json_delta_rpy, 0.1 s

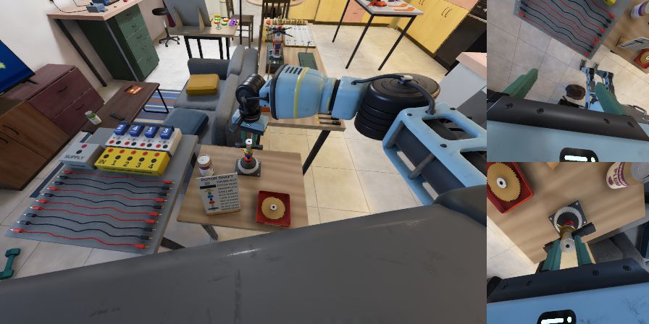R 581 -103 186, -1 0 -100, 50 86 0, 26. L 309 430 510, 0 0 -100, 0 -100 0, 110. Base. Head -9 55. Camera 170 -12 652, 56 -9 -82, -16 -99 0

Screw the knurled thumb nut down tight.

{"right": {"position": {"x": -0.1, "y": -0.5, "z": -0.1}, "rotation": {"roll": -0.1, "pitch": -0.1, "yaw": -12.3}, "grip": 0.13}}
